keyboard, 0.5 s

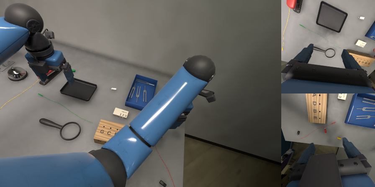R 184 429 259, 1 100 1, -11 -1 99, 94. L -251 428 368, 5 100 4, 100 -4 -7, 94. Base. Camera 634, 13 78 62, 99 -17 0

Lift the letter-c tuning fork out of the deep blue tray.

B 52 -27 1.8
